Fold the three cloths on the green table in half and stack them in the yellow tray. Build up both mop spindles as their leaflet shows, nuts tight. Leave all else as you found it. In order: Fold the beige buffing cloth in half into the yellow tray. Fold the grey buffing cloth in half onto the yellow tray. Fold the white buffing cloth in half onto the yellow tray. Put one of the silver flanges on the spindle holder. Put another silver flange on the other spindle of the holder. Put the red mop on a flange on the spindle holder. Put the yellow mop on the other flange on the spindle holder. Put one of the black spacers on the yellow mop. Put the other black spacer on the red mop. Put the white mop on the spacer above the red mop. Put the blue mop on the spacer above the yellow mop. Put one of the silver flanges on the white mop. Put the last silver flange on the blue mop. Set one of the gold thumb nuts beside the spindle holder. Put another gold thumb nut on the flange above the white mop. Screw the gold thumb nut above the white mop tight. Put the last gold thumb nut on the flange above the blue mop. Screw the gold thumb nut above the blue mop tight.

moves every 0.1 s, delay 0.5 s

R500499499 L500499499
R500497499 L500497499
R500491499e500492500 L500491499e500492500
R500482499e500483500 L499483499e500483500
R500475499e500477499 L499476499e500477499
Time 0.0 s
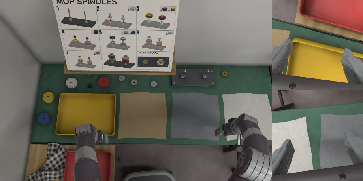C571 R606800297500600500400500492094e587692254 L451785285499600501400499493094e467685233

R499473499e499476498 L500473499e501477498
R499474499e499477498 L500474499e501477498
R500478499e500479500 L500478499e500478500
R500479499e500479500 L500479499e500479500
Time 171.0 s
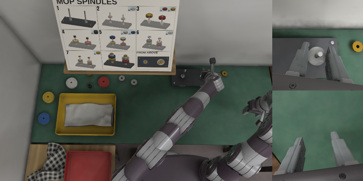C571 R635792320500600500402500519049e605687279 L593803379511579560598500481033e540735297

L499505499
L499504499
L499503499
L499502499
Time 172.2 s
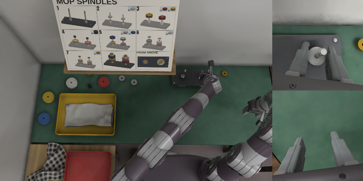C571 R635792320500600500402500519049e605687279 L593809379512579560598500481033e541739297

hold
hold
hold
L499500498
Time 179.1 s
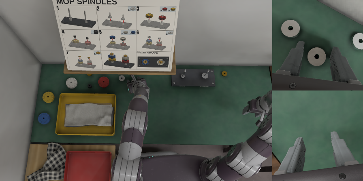C571 R635792320500600500402500519049e605687279 L494818374481579559595499532050e497723293

L499501499
L499501499
L499499499
hold
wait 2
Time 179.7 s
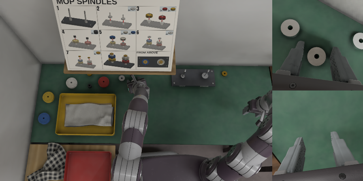C571 R635792320500600500402500519049e605687279 L494819374481579559595499532050e497723293

hold
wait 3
L500498499500500500460
L500498499500500500460
L500499499500500500460
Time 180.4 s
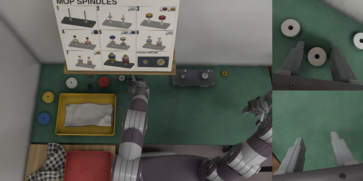C571 R635792320500600500402500519049e605687279 L494819374481579559595499532050e497723293

L499500500500500500490
L499500500500500500490
L499500499500500500490
hold
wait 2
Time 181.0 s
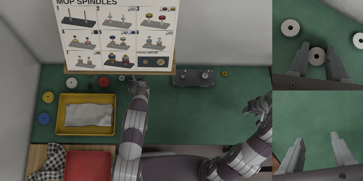C571 R635792320500600500402500519049e605687279 L494818374481579559595500532032e497723293

hold
L500498499
L500497498
L501493497500501500500
L503490496
L507488495500502500500
L512488494500503500500
L519488492500504500500
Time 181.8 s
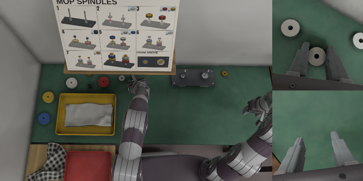C571 R635792320500600500402500519049e605687279 L494818374481579558595500532032e497722293

L525489491500504500500
L530490490500504500500
L534492489499505500500
L537491489500505500500
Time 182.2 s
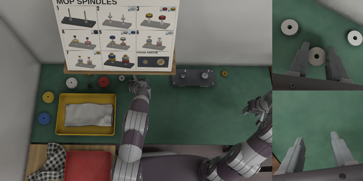C571 R635792320500600500402500519049e605687279 L497815372482579559596500529032e498720291

L537492490500505499500
L537491491500505499500
L538492492500505500500
L538491495500504500500
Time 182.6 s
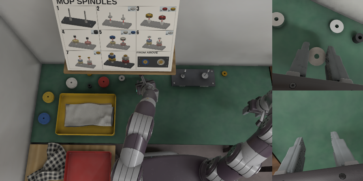C571 R635792320500600500402500519049e605687279 L510810368486579560597501523032e503715287

L538491497500504499500
L538491498500504499500
L538491499500503500500
L538490500500503500500
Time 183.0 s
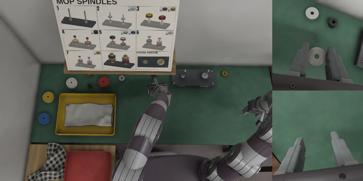C571 R635792320500600500402500519049e605687279 L526807364490579561599501516032e510713285

L537489501500503499500
L532486502500503499500
L528482504
L523479506
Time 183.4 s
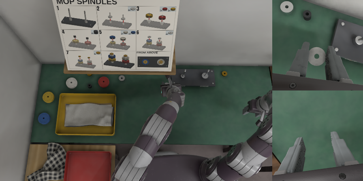C571 R635792320500600500402500519049e605687279 L540804363493579561599500512032e515712285

L518478508501501500500
L512478511
L507480512
L503483512
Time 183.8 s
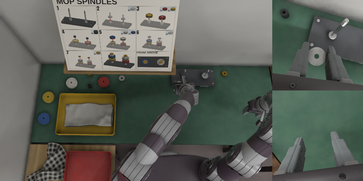C571 R635792320500600500402500519049e605687279 L557798364495579561600500508032e524712286

L501488510
L500493507
L500496504
L499497502
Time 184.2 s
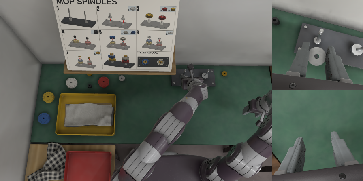C571 R635792320500600500402500519049e605687279 L563790368496579561600500507032e526711286

hold
hold
hold
L499499500
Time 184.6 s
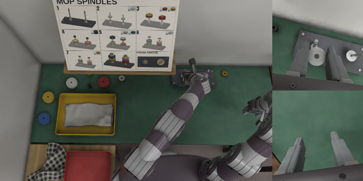C571 R635792320500600500402500519049e605687279 L564786372496579561600500507032e526711288

L498500503
L497500507
L497500510
L497500512
L497501511
L498501509
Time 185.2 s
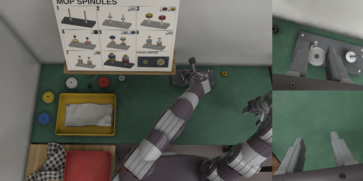C571 R635792320500600500402500519049e605687279 L563786373496579561600500507032e526711288

L498501506
L499501503
L499500501
hold
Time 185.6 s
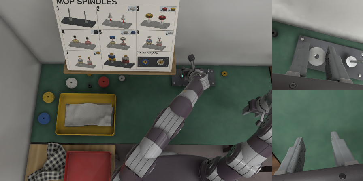C571 R635792320500600500402500519049e605687279 L562787377495579561600500507032e526714292

hold
hold
hold
hold
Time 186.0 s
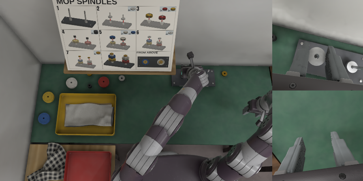C571 R635792320500600500402500519049e605687279 L562787380495579561600500507032e527715293

hold
L498500498
hold
L499501499
L499502499
L499502499
L499502499
L499502499
